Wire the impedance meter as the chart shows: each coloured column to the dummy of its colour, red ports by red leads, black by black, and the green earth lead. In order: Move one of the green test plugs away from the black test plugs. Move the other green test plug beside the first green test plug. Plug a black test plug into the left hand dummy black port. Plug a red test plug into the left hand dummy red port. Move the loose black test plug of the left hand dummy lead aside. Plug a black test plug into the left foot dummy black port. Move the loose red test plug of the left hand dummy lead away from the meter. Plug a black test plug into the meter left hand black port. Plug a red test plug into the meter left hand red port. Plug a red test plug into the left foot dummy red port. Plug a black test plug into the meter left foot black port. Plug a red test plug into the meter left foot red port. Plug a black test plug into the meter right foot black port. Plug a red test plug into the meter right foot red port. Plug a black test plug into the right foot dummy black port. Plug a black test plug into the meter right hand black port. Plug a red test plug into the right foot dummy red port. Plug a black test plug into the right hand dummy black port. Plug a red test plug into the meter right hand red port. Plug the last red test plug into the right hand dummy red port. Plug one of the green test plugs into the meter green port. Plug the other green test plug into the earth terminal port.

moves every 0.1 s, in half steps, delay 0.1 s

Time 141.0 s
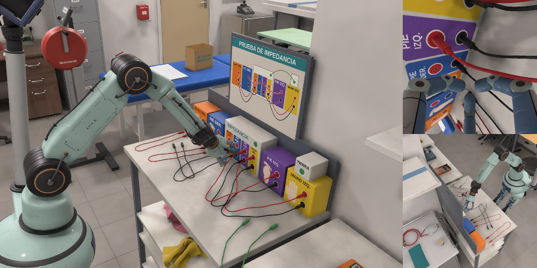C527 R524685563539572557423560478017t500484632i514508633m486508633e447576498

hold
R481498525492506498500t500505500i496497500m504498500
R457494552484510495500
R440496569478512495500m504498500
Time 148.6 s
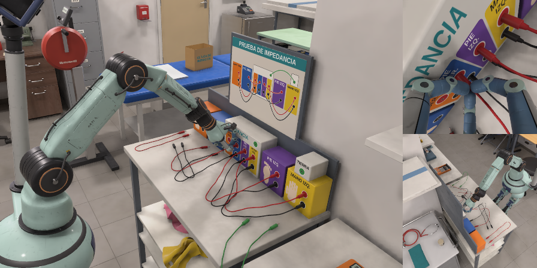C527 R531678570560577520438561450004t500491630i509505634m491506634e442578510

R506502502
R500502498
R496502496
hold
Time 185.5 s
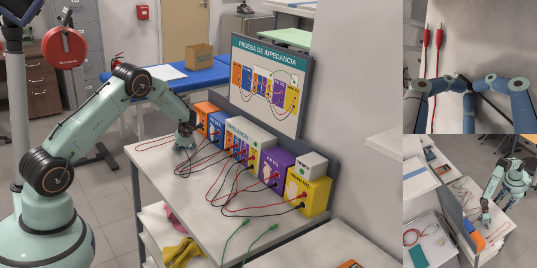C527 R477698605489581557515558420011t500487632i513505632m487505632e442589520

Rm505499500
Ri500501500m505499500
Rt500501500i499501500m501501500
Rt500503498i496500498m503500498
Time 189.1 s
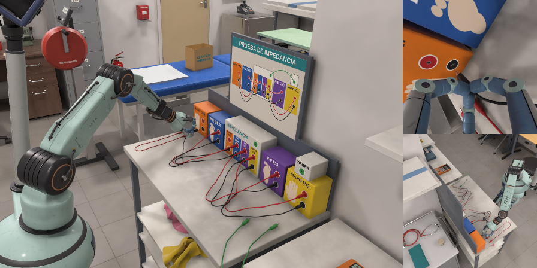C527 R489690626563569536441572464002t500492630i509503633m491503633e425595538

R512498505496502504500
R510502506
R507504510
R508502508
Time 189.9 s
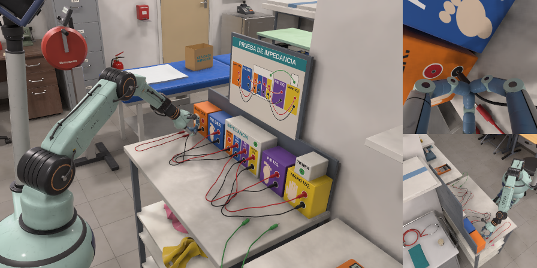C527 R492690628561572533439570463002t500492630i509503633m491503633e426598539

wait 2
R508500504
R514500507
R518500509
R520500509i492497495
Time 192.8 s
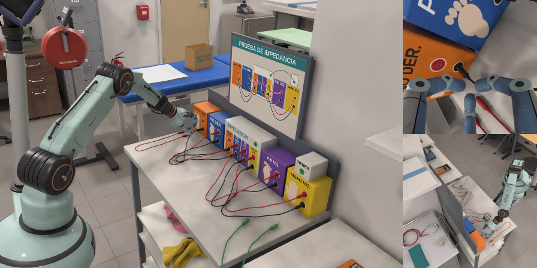C527 R486685625562571534439570463016t500484633i514508633m486508632e423590536

R498500498
hold
hold
R478508505495504512500t500505500i496497500m504497500
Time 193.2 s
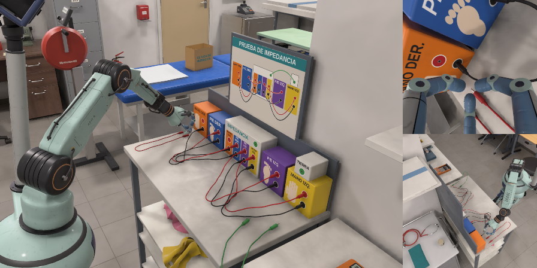C527 R486684625562571533439570463016t500484633i514508633m486508632e423590536

R455518512489508521500
R443526517487506527500
R443530515489504529500t500502499i497498498m503499499
R463522510493502520500t500500499i499500499m501500500
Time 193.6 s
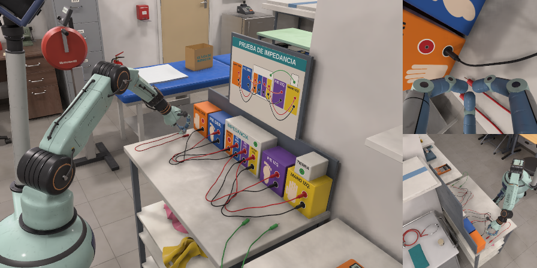C527 R475689627550583525427556461007t500489633i510506633m489506632e420594539

R488506503t500501500
R498500500500500502500t500500501
hold
hold
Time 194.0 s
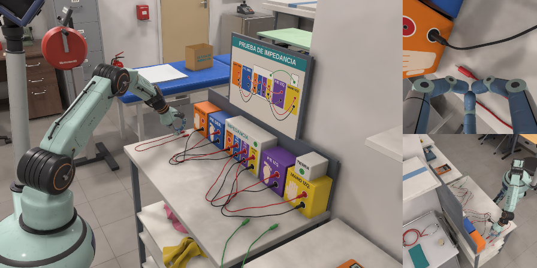C527 R472691628545586523424551461006t500489633i510506632m490506632e420595540

R510508503500492502500t500494499i505503500m495503500
R518514505498484502500t500493499i506503500m494503500
R520518505498484502500t500494500m495503500
R516518505500486500500
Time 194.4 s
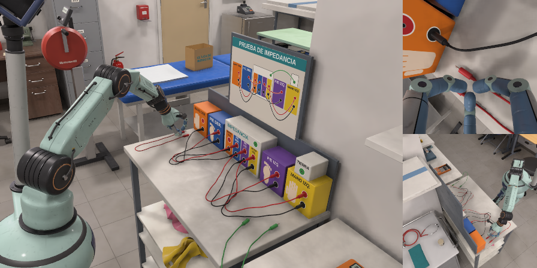C527 R474693628543587526426550454016t500484632i514508632m486508632e423597540

R510520503500490500500
R506520502
R506520502
R504516502
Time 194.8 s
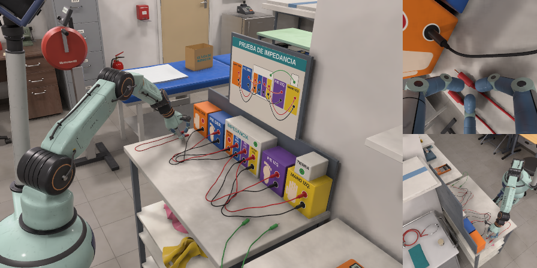C527 R476697629541587528429549450019t500482633i515509632m485509633e424600541

R502508502
hold
hold
R500504500
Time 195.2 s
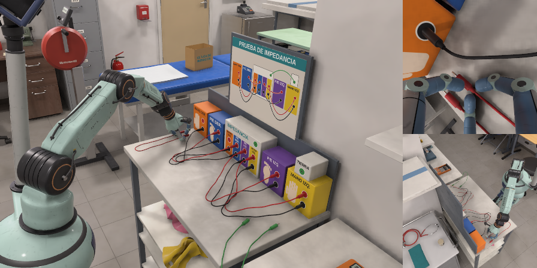C527 R477699629541587528429549450020t500482633i515509632m485509632e424601541

R500506500
R500506500
Ri500501501
hold
Rm499501501
Rt500502500m500501501
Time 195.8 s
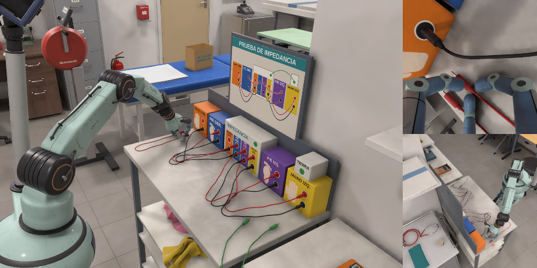C527 R477699629541587528429549450019t500482633i515508632m485508632e424601541

Rt500505500i496499501m504499501
Rt500501500
Ri496498500m504498500
Ri495497500m504497500
Rt500499500m504497500
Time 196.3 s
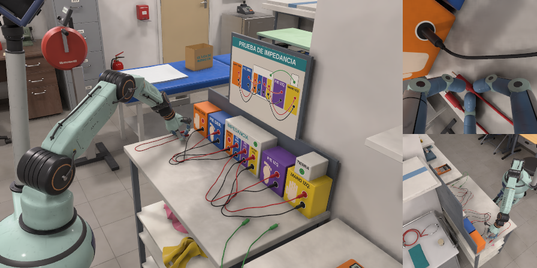C527 R477699630541587528429550450012t500484632i512507633m488507633e424601541

Ri496498500m504498500
Ri495497500m501500500
Rt500501500i498499498m502499498
Rt500504499i495498496m505498496
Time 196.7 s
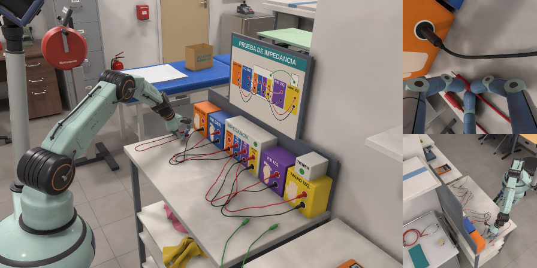C527 R477699629541587528429550450009t500483632i508504633m490505633e424601541

hold
R500500500
R500494498
R502478500
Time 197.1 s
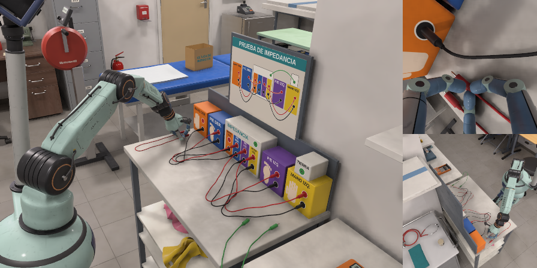C527 R477699629541587528429550450007t500486631i508504633m491505632e424600541

R500462500t500502499i494497496m507497496
R500466500m506498497
R500482500
Rt500501500m506498497
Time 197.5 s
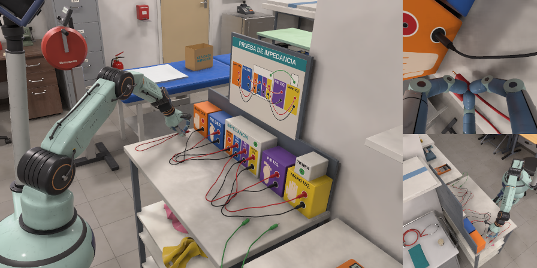C527 R477693629541587528429549450005t500487630i509503633m491504633e424597540

R500500500
Ri495499497m505498497
R499484484
R496458460498498498500
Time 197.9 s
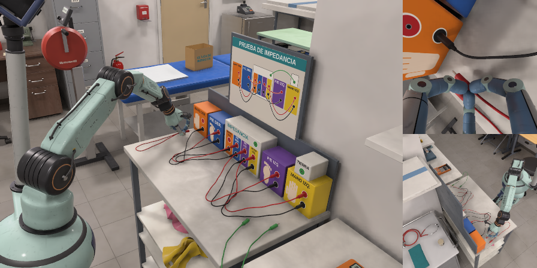C527 R477692629541587528429549450005t500487631i509503633m491504633e424596539

R495438436498498496500
R496434422498498496500i494499497
R504432412500500494500t500501500m506498496
R515438407500500494500t500502500i493498496
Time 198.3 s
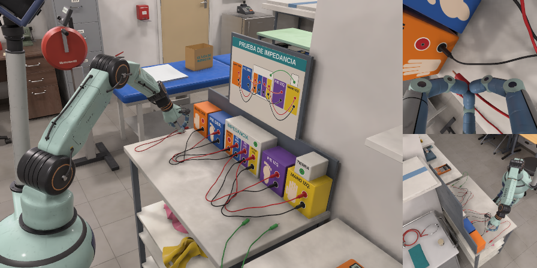C527 R476679615543586528431552449005t500487631i508503633m491504633e422578526

R527446401500502494500m507497496
R539458404502504492500
R555474409502506492500
R568492415502508494500t500501500i492498496
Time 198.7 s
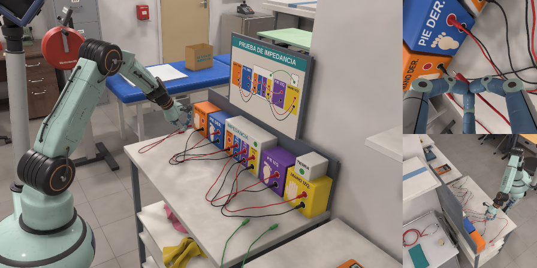C527 R484668594549582530434557452003t500489630i508502633m491503633e421565511

R580510428500508494500m508498496
R587526438500508494500t500501500i492498495
R588536454500508496500m508498495
R582538470500508498500t500501500i492498495
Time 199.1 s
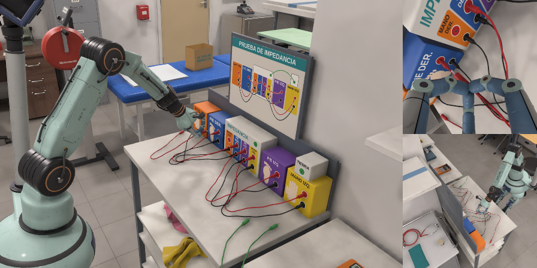C527 R502672579554580528433560456002t500490630i508502633m492502633e429567508

R571536486500506498500m508498495
R556528501t500501500
R536518506
R516506503
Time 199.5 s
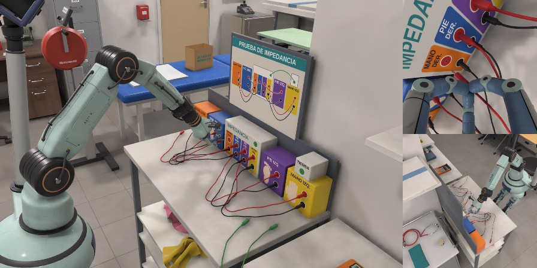C527 R516679577555579526432560458002t500490630i508502633m492502633e436574511

Ri493499496m507499496
hold
hold
R502500502
